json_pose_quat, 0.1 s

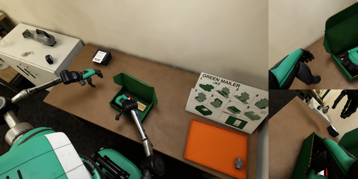R 497 147 31, 10 8 -99, 17 98 9, 38, tips 14 21 124, 22 73 126, 4 75 126, -13 71 122, -28 74 110. L 508 325 196, 12 -21 -97, -99 -3 -12, 63, tips 15 -8 124, 21 -86 125, 4 -86 125, -13 -86 122, -27 -88 109. Base. Camera 240 -224 1027, 36 32 -87, 56 -83 -7
{"right": {"position": [0.497, 0.147, 0.031], "rotation": [0.049, 0.086, 0.994, 0.042], "gripper": 0.038, "thumb": [0.014, 0.021, 0.124], "index": [0.022, 0.073, 0.126], "middle": [0.004, 0.075, 0.126], "ring": [-0.013, 0.071, 0.122], "little": [-0.028, 0.074, 0.110]}, "left": {"position": [0.508, 0.325, 0.196], "rotation": [0.031, 0.707, -0.696, 0.118], "gripper": 0.063, "thumb": [0.015, -0.008, 0.124], "index": [0.021, -0.086, 0.125], "middle": [0.004, -0.086, 0.125], "ring": [-0.013, -0.086, 0.122], "little": [-0.027, -0.088, 0.109]}, "base": [0.000, 0.000, 0.000]}

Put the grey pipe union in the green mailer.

{"right": {"gripper": 0.043, "thumb": [0.015, 0.017, 0.124], "index": [0.022, 0.075, 0.126], "middle": [0.004, 0.076, 0.126], "ring": [-0.013, 0.076, 0.122], "little": [-0.028, 0.079, 0.110]}, "left": {"index": [0.021, -0.085, 0.125], "ring": [-0.013, -0.087, 0.122], "little": [-0.027, -0.087, 0.109]}}
